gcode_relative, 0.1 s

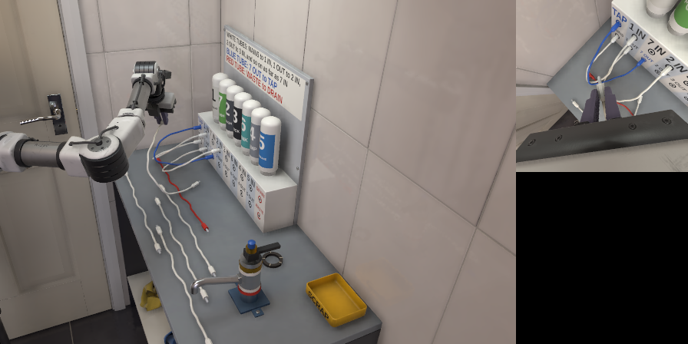R 760 165 215, 26 39 -88, 83 -55 0, 12. Base. Camera 421 -1169 856, 40 75 -52, 90 -44 5

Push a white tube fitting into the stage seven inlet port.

G91 G1 X15.7 Y1.1 Z-5.0 A0.0 B0.0 C-5.9 S0.4
